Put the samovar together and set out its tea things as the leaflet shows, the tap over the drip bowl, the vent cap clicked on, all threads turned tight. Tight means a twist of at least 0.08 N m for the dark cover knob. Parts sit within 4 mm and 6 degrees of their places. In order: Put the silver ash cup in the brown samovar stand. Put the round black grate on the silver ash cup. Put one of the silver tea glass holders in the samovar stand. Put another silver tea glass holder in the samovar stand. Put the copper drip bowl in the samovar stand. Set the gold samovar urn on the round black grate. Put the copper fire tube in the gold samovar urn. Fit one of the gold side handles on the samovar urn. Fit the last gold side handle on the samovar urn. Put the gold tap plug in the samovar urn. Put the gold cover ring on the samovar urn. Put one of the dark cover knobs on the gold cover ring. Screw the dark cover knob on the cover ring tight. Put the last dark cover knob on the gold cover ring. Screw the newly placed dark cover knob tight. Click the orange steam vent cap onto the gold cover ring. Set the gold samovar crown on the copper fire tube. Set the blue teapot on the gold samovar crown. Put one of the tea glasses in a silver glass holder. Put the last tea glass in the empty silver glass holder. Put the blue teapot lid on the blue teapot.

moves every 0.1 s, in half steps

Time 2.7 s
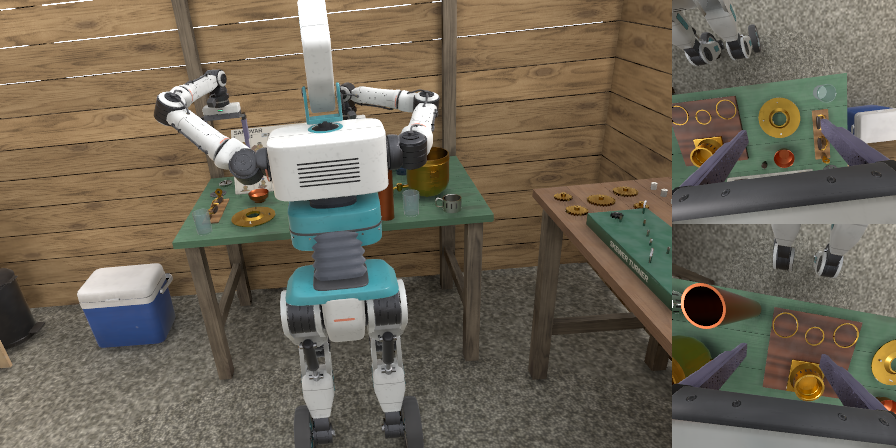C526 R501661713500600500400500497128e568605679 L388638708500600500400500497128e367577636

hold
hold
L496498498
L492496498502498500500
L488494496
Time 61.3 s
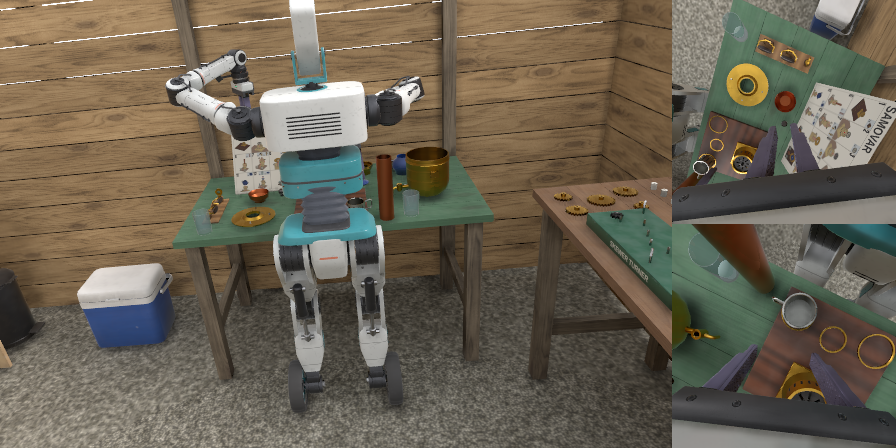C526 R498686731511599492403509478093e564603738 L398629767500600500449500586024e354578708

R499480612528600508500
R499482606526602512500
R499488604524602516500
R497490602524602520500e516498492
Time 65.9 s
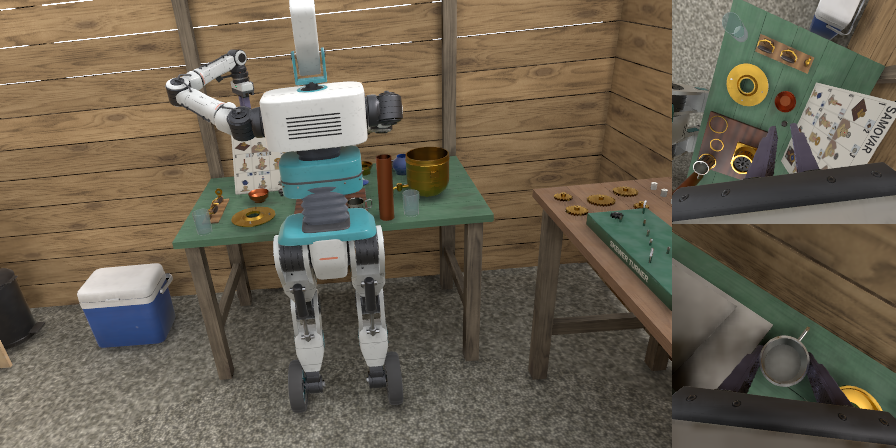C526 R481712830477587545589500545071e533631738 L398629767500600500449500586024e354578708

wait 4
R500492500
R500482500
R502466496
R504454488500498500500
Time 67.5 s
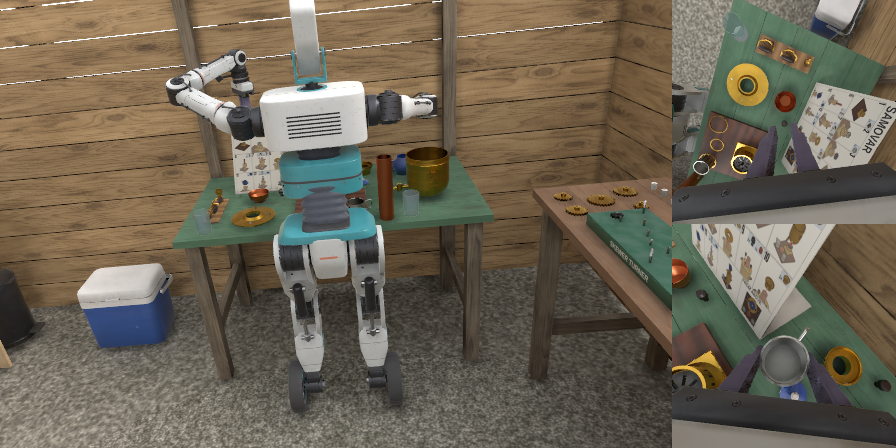C526 R488686794464586536569499573071e577618729 L398629767500600500449500586024e354578708

R479472370498452500500
R467478370496450500500
R453484372496448500500
R443488377498448500500e492496508
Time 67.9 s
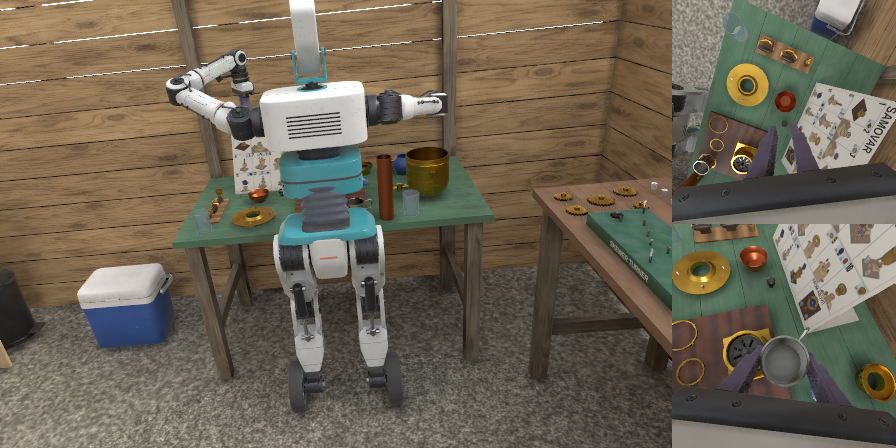C526 R482680763453587518534500594071e584616725 L398629767500600500449500586024e354578708

R433496381500448500500e476498520
R427500387500450500500
R425504389498452500500
R425508391498452500500
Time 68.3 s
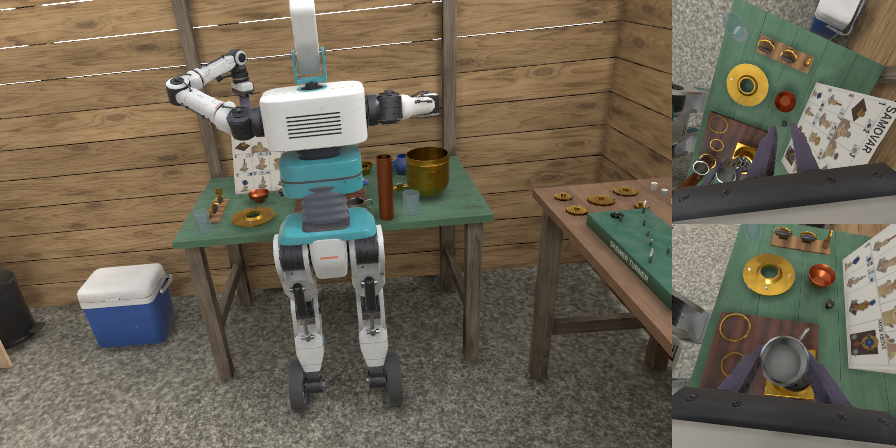C526 R467680738451587499497500600071e575618730 L398629767500600500449500586024e354578708

R425516393498454502500
R427526395498458502500e420526531
R437542401500462500500e420532523
R447558411500466500500e426540513
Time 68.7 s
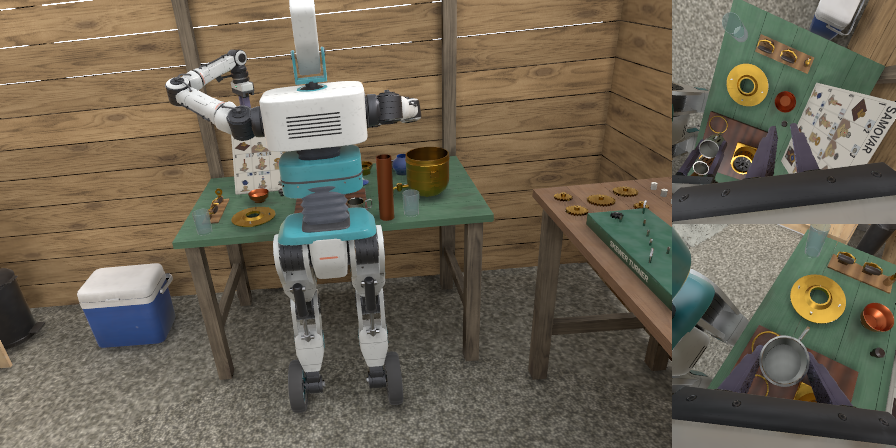C526 R452686715454587483465500594071e558623737 L398629767500600500449500586024e354578708

R463572434500474502500e446542501
R480574460500480502500e468540492
R494558480500488500500
R500538492500494500500
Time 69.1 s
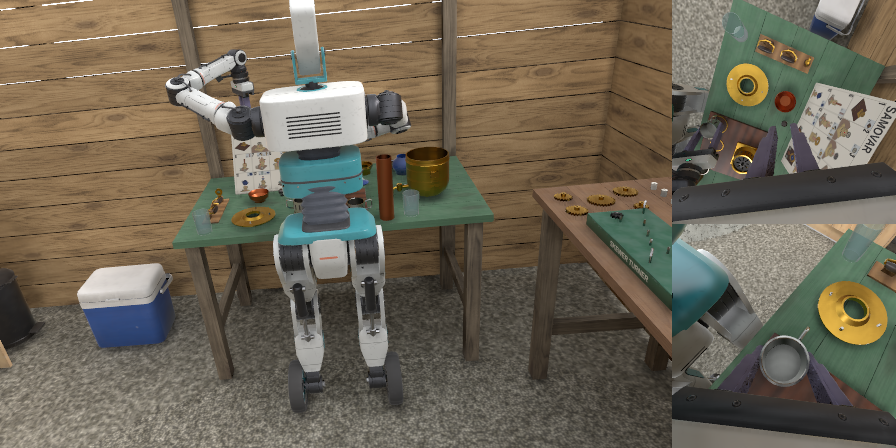C526 R447701704456587475451500587071e549632736 L398629767500600500449500586024e354578708

R500518498
hold
hold
hold
R500502502
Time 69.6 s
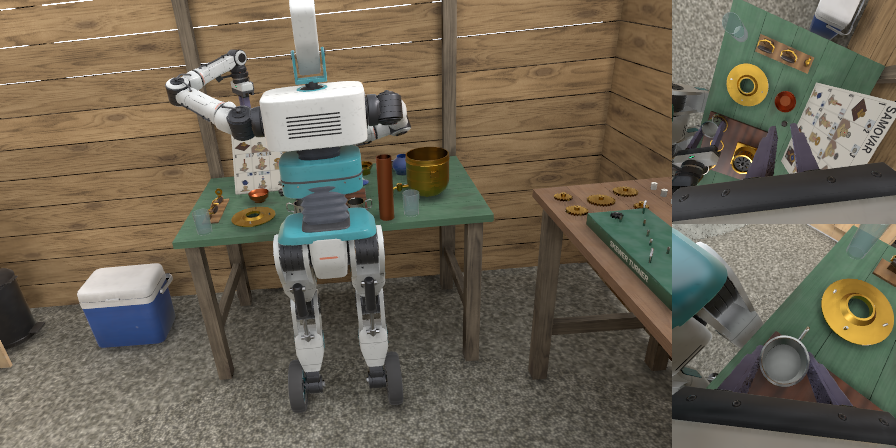C526 R447704704457587475450500587071e549633735 L398629767500600500449500586024e354578708

R500506502500498500500
R500508500
R500508500
R500508500
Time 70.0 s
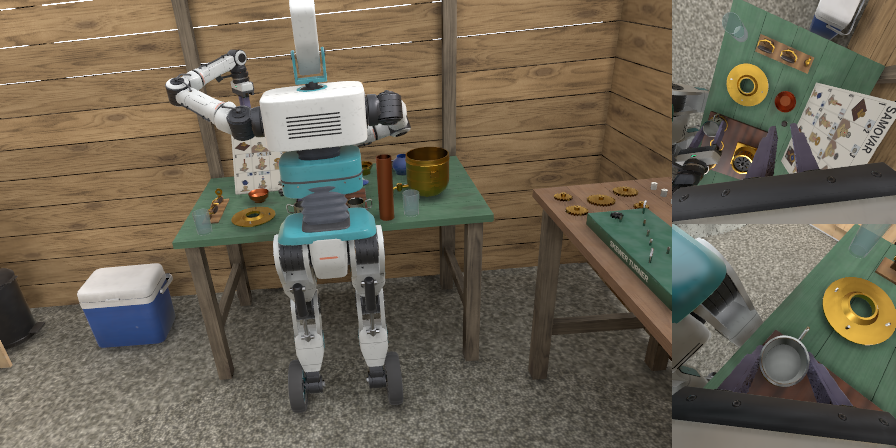C526 R447705704457587475449500586071e548634735 L398629767500600500449500586024e354578708

R500508500
R500508500
R500508500
R500506500
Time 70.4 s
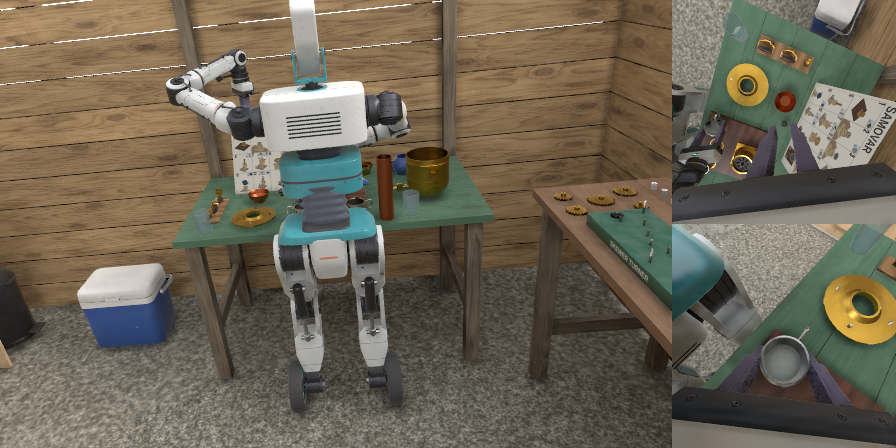C526 R447707704457587475449500586071e548635735 L398629767500600500449500586024e354578708

hold
hold
R500502500500500500515
hold
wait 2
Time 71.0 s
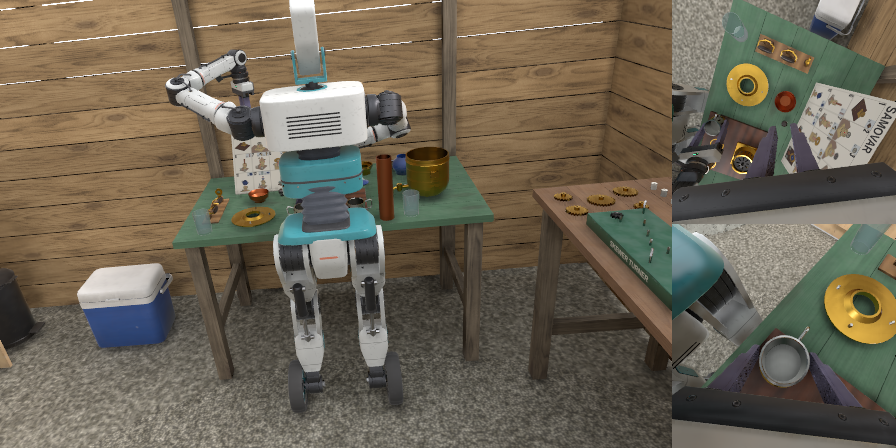C526 R447708704457587475449500586086e548635734 L398629767500600500449500586024e354578708

hold
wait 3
R506492502 L500512500
R510482506 L498528500500500500532
R516466512 L496554500
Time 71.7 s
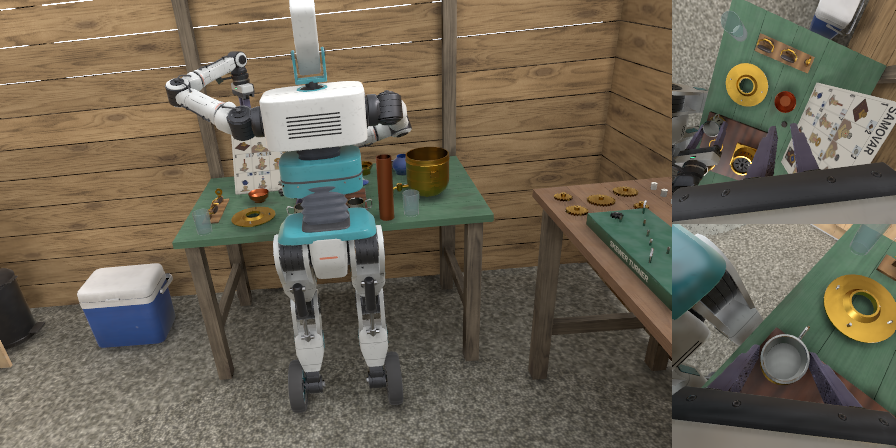C526 R448706705457587475449500586086e550634735 L398632767500600500449500586024e353579707

R524452514 L496578500500496500540
R526448514 L494600502500492500540
R526452516 L494616502500488500540e490534498
R534458526 L494622502500484500540
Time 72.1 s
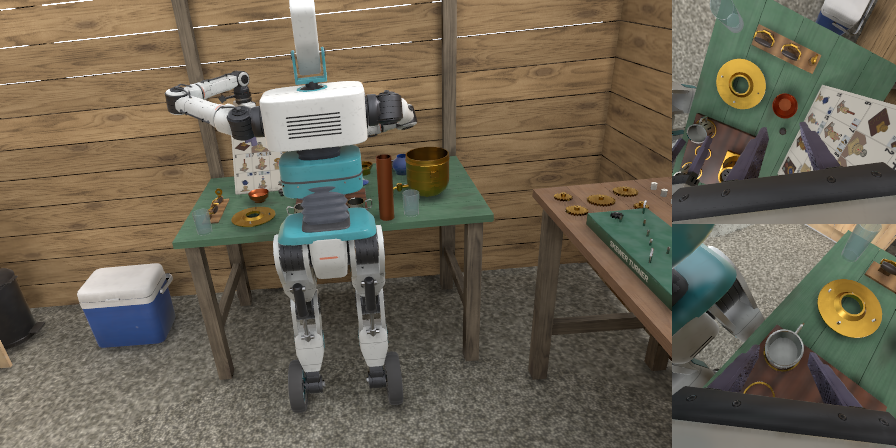C526 R452697708456587475449499586086e556627736 L397649767500600500446500584056e351586707

R546464536498500500500 L494622502500480500540
R567466553 L494622502502480500525
R585468569 L494618502502482500500e504538512
R595472579500504496500 L496604502502486500500e506532512
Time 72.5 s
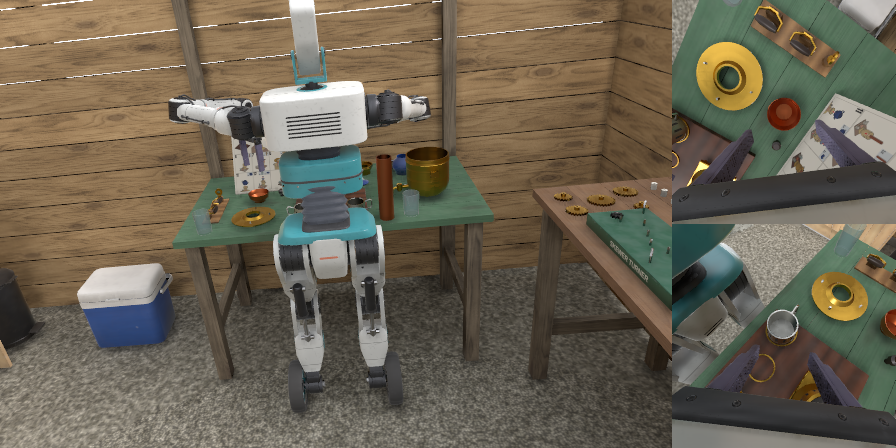C526 R467688719456586474449500586086e571620732 L395680767500600500433500574110e351595709

R599476583498510492500 L498586502502490500500e506528510
R601480583496520484500 L498562500500494500500e504522506
R601482585496530478500 L500536500e502514506
R603484587496538472500 L500516500e500506502
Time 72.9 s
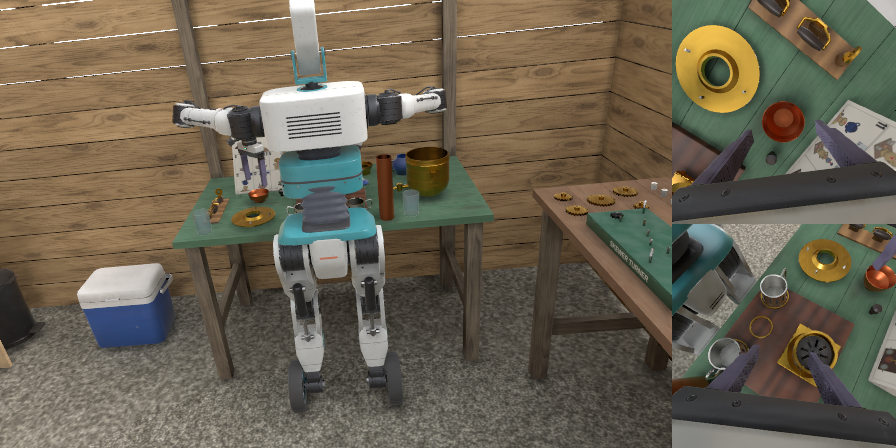C526 R489683738462590479463506593086e584612725 L395694767500600500429500571110e353600711

R605488589496542470500 Le498502498
R605492589498546468500
R607492589500550468500 L500500500500498500500
R605492589502552470500
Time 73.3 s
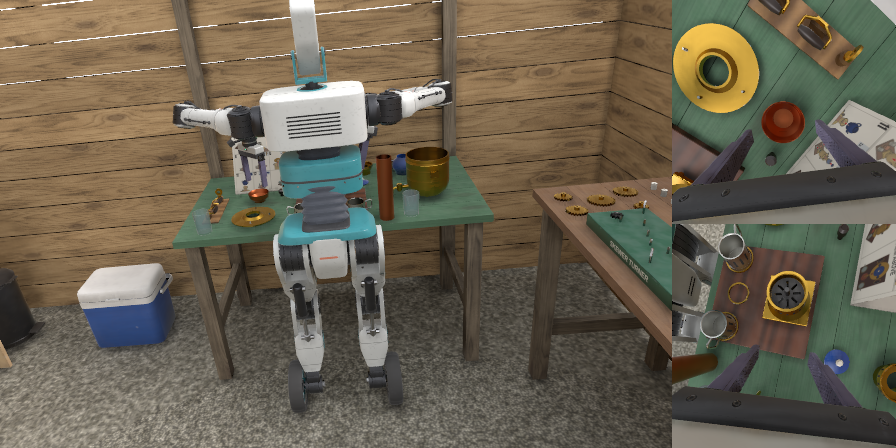C526 R511680758477596487499513599086e588605723 L395695767500600500429500570110e353601711

R605494589504550470500
R605496591506546472500e496476506
R603498589508542476500
R593496581508536482500
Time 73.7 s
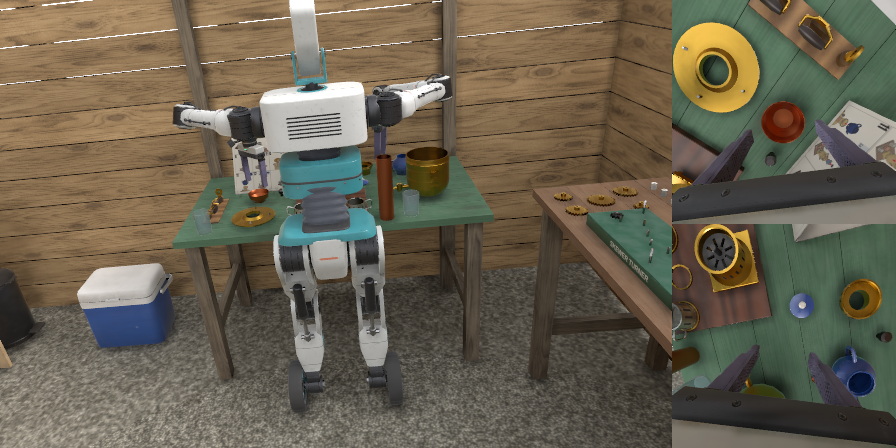C526 R534679777493600496536507593086e587601724 L395695767500600500429500570110e352601711

R579498567508526486500
R555500547506516492500
R532500530504508496500
R514500514
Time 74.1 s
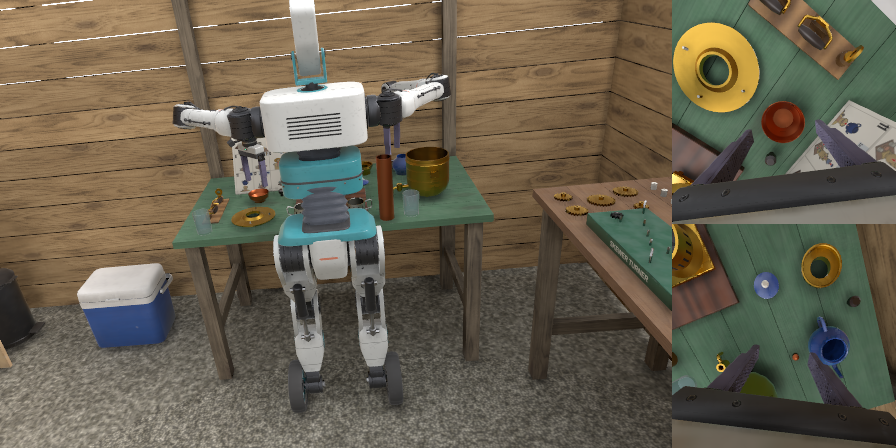C526 R546679788499600499549501587086e586601725 L395694767500600500429500570110e352601711

hold
R500500500500500498500
hold
hold
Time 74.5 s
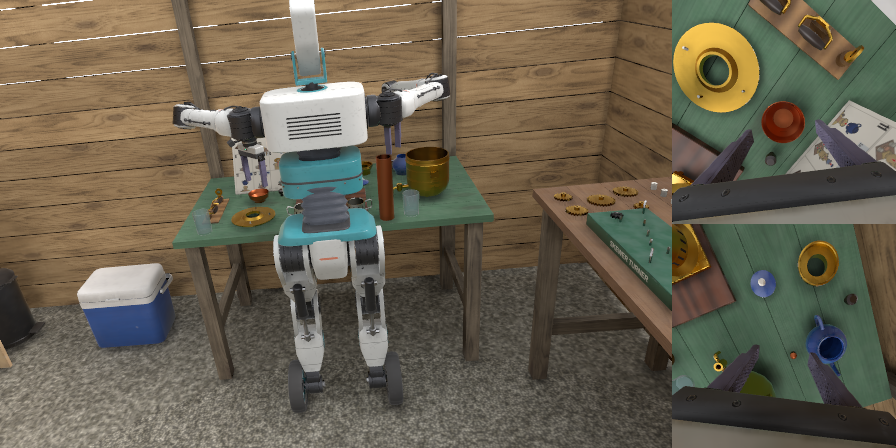C526 R547679789500600500549500587086e585601725 L395695767500600500429500570110e352601711

L500504500
L500510498
L500522498e502504502
L500532498e506506508
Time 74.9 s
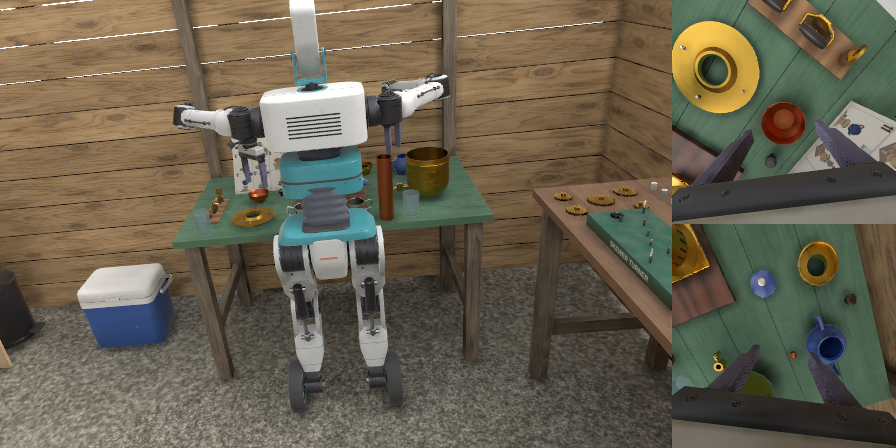C526 R547679789500600500549500587086e585600725 L395696767500600500429500570110e353602712

L500542500
L500548500
L500546500
R500500500 L500544500
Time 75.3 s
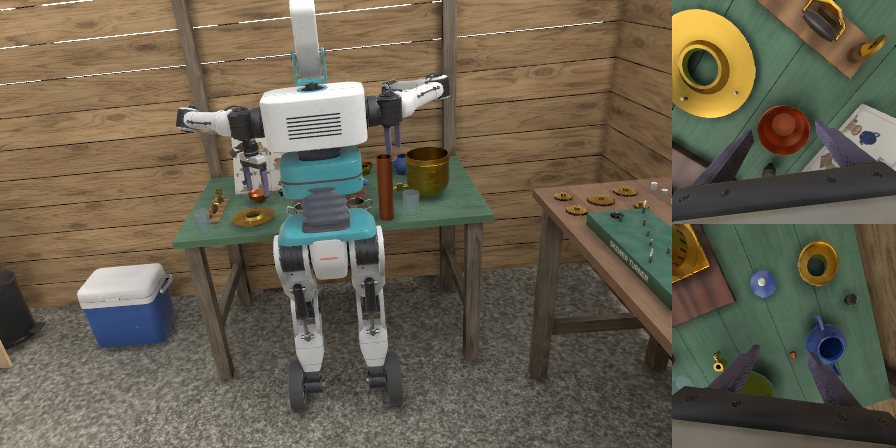C526 R547679789500600500549500587086e585601725 L395706767500600500429500570110e355606714

L500532500
L500520500
L500510500
hold
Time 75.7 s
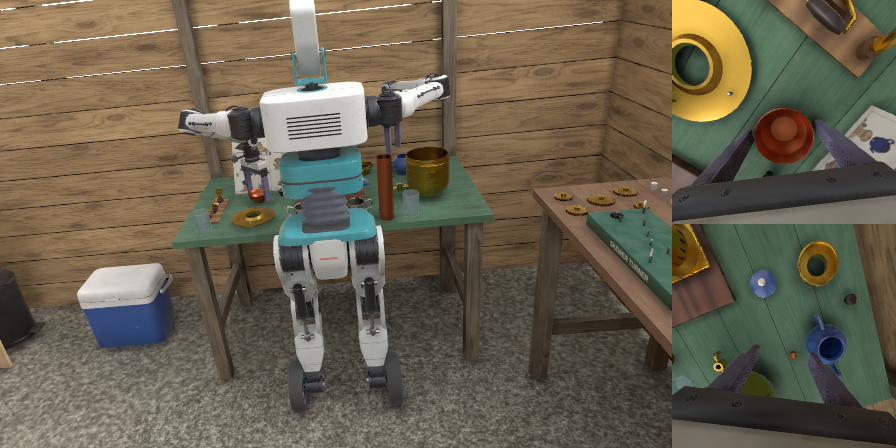C526 R547679789500600500549500587086e585601725 L395712767500600500429500570110e356608715

hold
L500498500500500498475
hold
hold
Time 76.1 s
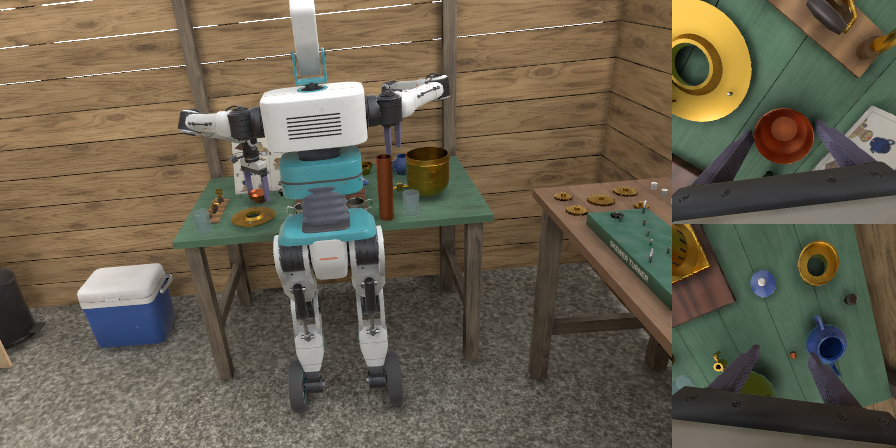C526 R547679789500600500549500587086e585601725 L395712767500600500429500570108e355608714

hold
hold
hold
L500500500500500502494
hold
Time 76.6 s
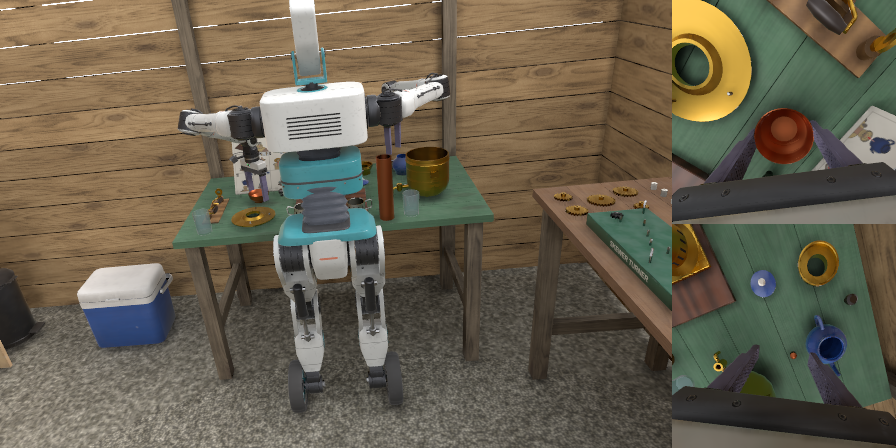C526 R547679789500600500549500587086e585601725 L395712767500600500429500570089e355608714

hold
L500488500
L502476500
R500500500 L508466496
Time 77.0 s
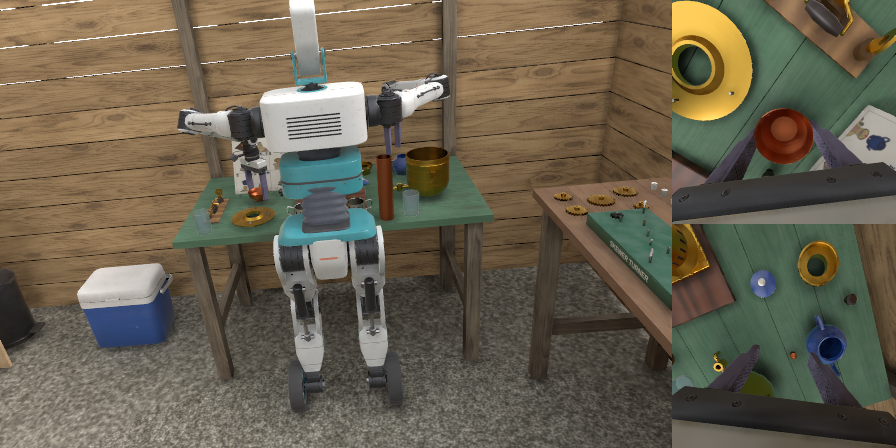C526 R547679789500600500549500587086e585601725 L395709767500600500429500570089e355607714

L518462488e492478492
L542458472e498476500
L564458455500502500500e502478504
L583456443500514500500
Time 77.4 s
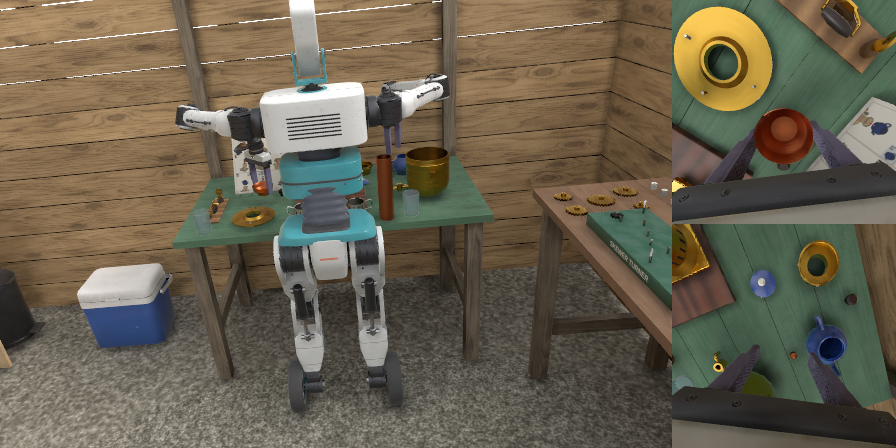C526 R547679789500600500549500587086e585601725 L401702763500600500429499570089e354603714

L593454437498528498500
L597458433498540498500
L599462433498548500500
L599466431498556500500e548484545
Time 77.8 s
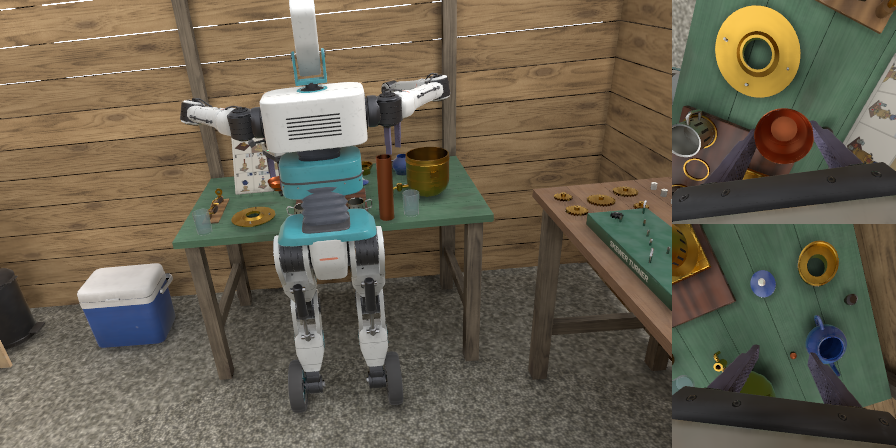C526 R547679789500600500549500587086e585601725 L425691747500600500452499587089e359599719

L601472429498560500500e559482551
L601480427500562498500e573490553
L601488427500564498500e583496553
L599498425498562500500
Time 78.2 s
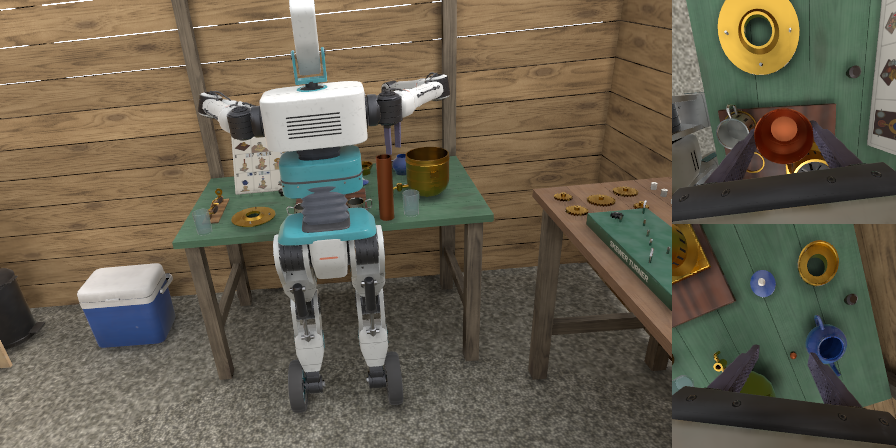C526 R547679789500600500549500587086e585601725 L447687732500600501497499600089e375597731

L599510425498560500500
L597526427500556498500
L589544431500550498500
L571556443500538498500
